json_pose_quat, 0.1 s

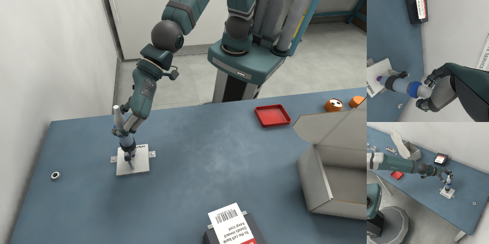R 735 65 183, 58 -46 -68, 62 78 0, 42, tips 15 17 125, 21 74 125, 4 75 126. Base. Camera 865 391 576, -47 -41 -78, -67 75 0
{"arm": {"position": [0.735, 0.065, 0.183], "rotation": [0.378, 0.302, 0.865, -0.131], "gripper": 0.042, "thumb": [0.015, 0.017, 0.125], "index": [0.021, 0.074, 0.125], "middle": [0.004, 0.075, 0.126]}, "base": [0.000, 0.000, 0.000]}

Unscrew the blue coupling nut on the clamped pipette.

{"arm": {"position": [0.734, 0.065, 0.184], "rotation": [0.379, 0.302, 0.865, -0.132], "gripper": 0.047, "thumb": [0.014, 0.016, 0.125], "index": [0.021, 0.077, 0.126], "middle": [0.004, 0.077, 0.125]}}
